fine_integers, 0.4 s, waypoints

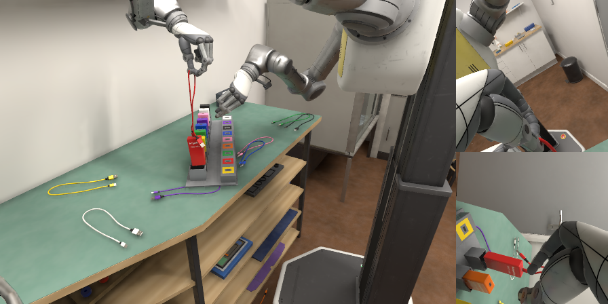R 479 40 1033, 72 27 -64, -35 94 0, 11, tips 15 31 135, 16 70 136, 7 47 80, -11 44 71. L 493 130 1175, -17 15 -97, 95 -23 -20, 0, tips 19 -45 123, 20 -54 123, 7 -49 68, -11 -46 60. Base. Camera 127 865 1373, 33 -82 -48, -94 -35 -4
47896,4003,103332,-4046,22398,1901,1120,1532,3117,13467,1640,7010,13561,702,4705,8016,-1083,4351,7106,49338,12974,117546,-23052,-17880,649,0,1869,-4501,12273,2015,-5386,12286,735,-4868,6775,-1108,-4647,6031,0,0,0

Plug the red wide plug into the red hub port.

47891,4019,103333,-4046,22397,1900,1029,1541,3117,13471,1541,7075,13488,696,4720,8024,-1083,4337,7046,49410,13009,117148,-23201,-17673,587,0,2335,-7682,10331,2714,-2596,9929,733,-4870,6765,-1106,-4621,6006,-16,26,11
